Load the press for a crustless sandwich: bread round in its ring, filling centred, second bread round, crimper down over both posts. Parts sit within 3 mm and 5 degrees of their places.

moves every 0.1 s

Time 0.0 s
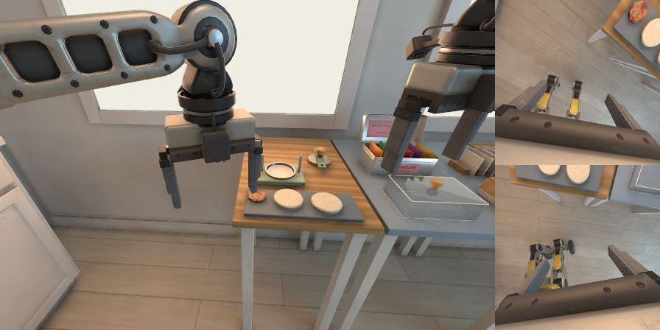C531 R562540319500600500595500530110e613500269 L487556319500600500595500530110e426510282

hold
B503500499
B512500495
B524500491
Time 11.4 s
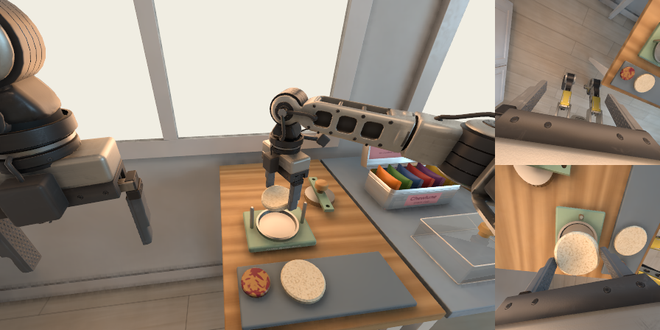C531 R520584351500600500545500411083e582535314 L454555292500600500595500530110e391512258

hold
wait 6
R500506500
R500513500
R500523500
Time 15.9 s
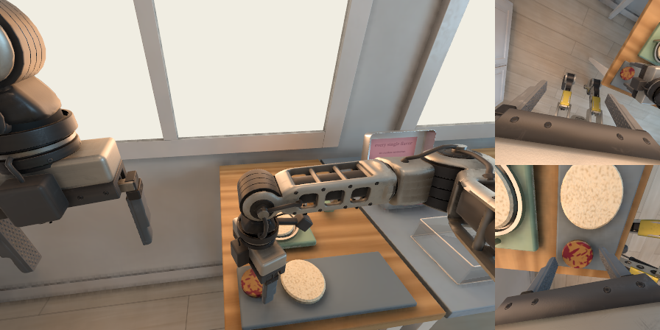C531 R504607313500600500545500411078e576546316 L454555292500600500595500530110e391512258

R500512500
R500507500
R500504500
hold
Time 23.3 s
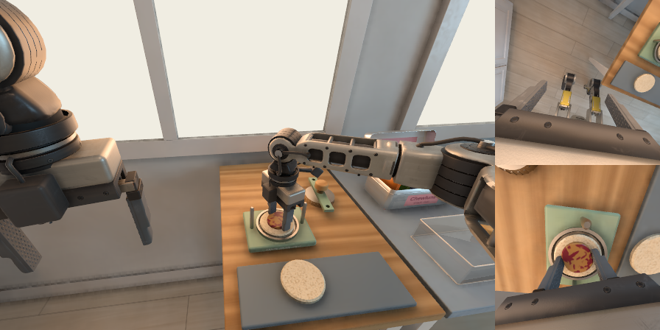C531 R521605352501600500545499411053e581543314 L454555292500600500595500530110e391512258

R498500499
R498500499
R499500499500500500521
hold
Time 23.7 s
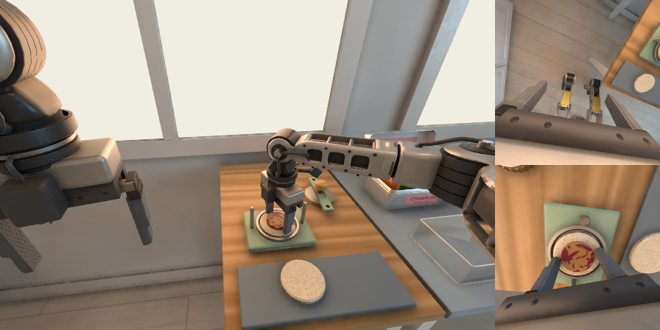C531 R520605351501600500545499411074e581543314 L454555292500600500595500530110e391512258

hold
hold
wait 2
R500492500
R500482498
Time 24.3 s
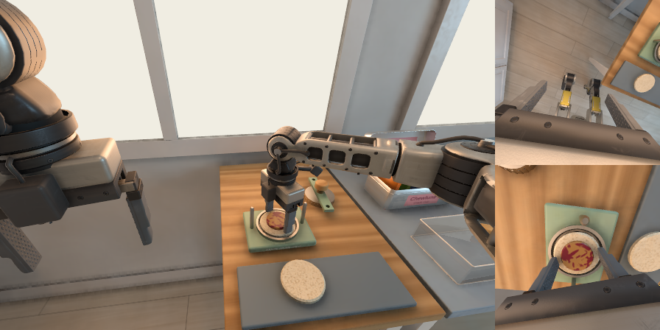C531 R520602351501600500545499411074e581543314 L454555292500600500595500530110e391512258

R502471490
R505466479500500500530
R508475465
R511490454
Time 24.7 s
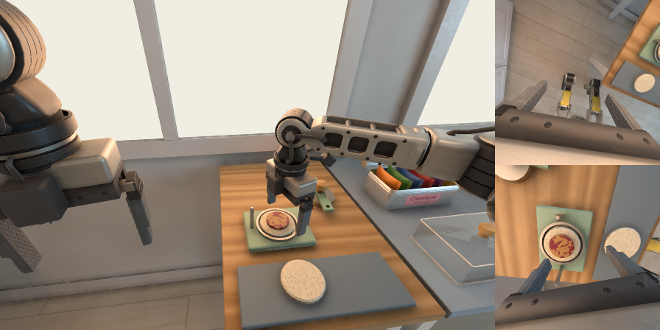C531 R523591339501600500545500411104e587538312 L454555292500600500595500530110e391512258

R512504451
R512513451
R510519455
R509521462e514504489
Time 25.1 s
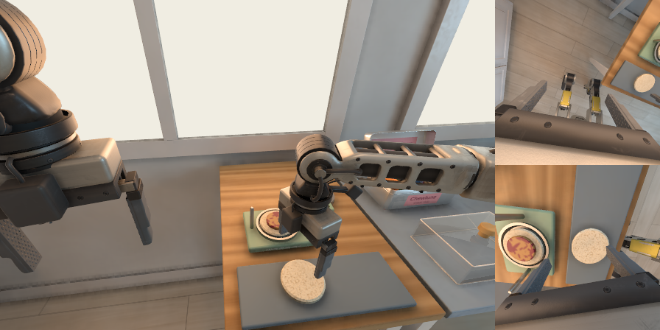C531 R527597319501600500545500411104e597540305 L454555292500600500595500530110e391512258

R506518474500500501500
R503512486
R501506494
R500502498
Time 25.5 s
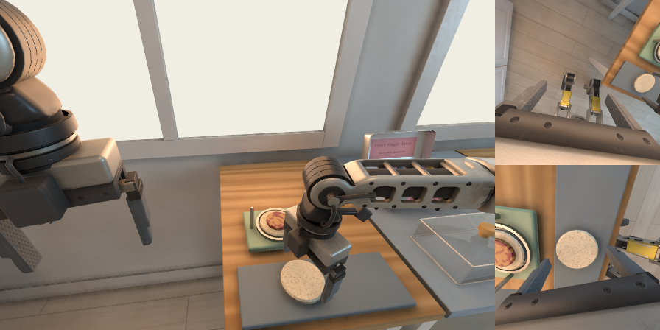C531 R529601314500600501545501411104e600542303 L454555292500600500595500530110e391512258

hold
hold
R500507501
R499514501
R499517501
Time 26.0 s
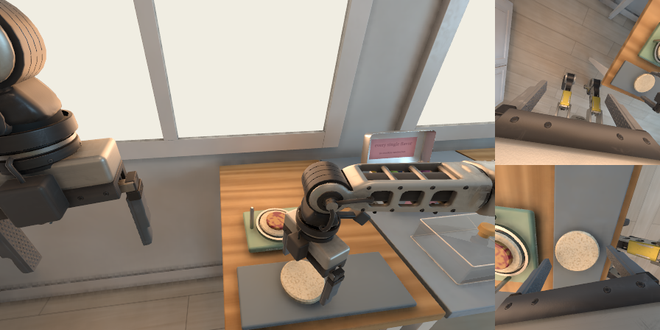C531 R529604314500600500545500411104e600543303 L454555292500600500595500530110e391512258

R500517501500500500493
R500513500
R500508500
hold
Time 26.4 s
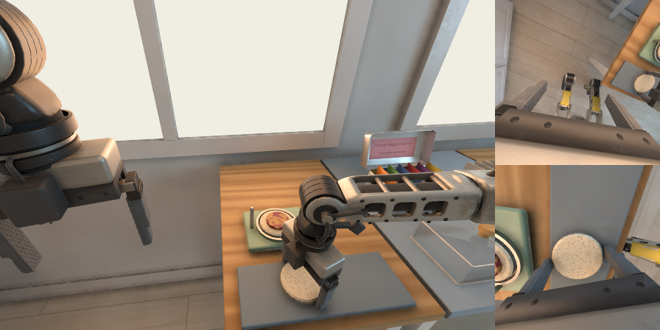C531 R528610314500600500545500411097e599545303 L454555292500600500595500530110e391512258

hold
R500501500500500500491
hold
R500500500500500500497
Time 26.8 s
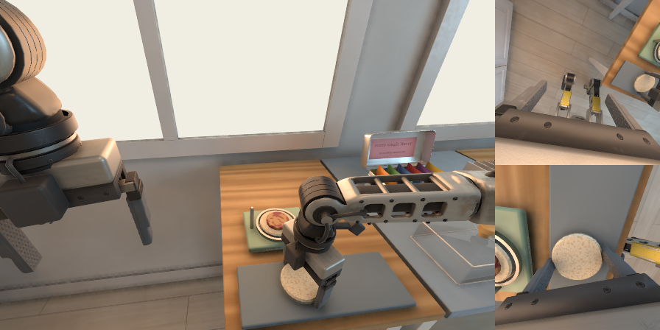C531 R529610314500600500545500411088e599545303 L454555292500600500595500530110e391512258

hold
hold
R500500500500500500497
hold
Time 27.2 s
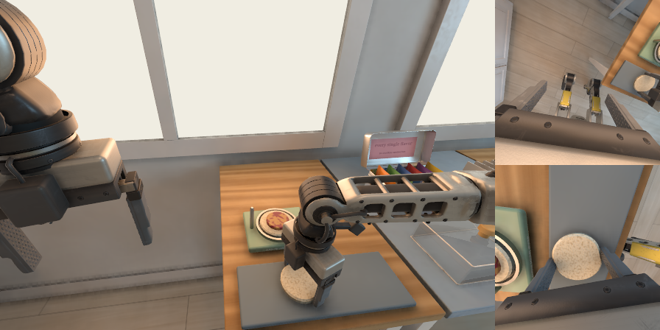C531 R529610314500600500545500411083e599545303 L454555292500600500595500530110e391512258

hold
hold
R500496500
R500489500
R499478507
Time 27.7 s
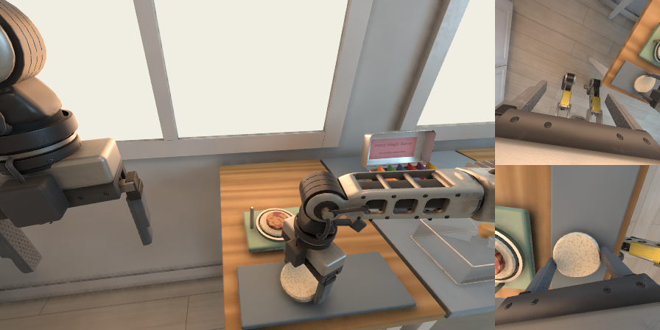C531 R528608314500600500545500411083e599544303 L454555292500600500595500530110e391512258

R496468517
R493465528
R491468538
R489472543
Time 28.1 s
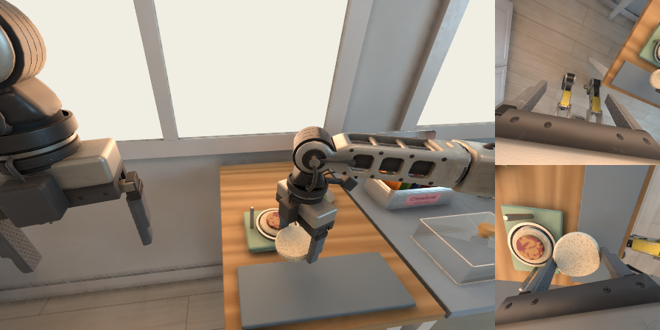C531 R525592328500600500545500411083e595540306 L454555292500600500595500530110e391512258

R489476545e478488515
R489480545
R490485543
R492491535
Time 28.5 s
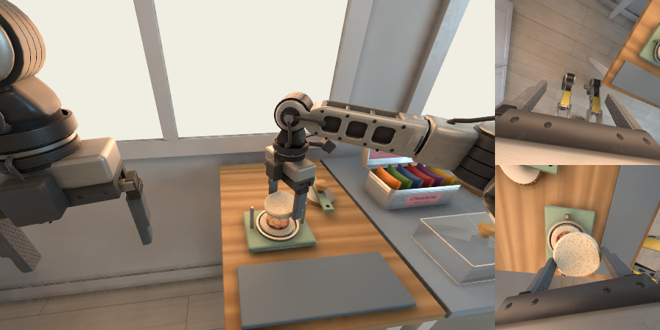C531 R521584347500600499545499411083e585535312 L454555292500600500595500530110e391512258

R495497523
R498501512
hold
hold
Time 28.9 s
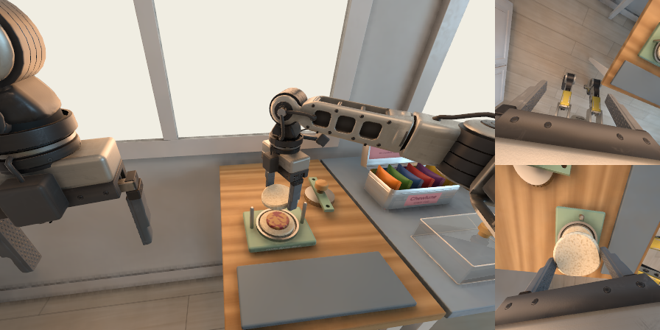C531 R520584351500600500545500411083e581535314 L454555292500600500595500530110e391512258

hold
R500500500
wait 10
R500508500
R499517500
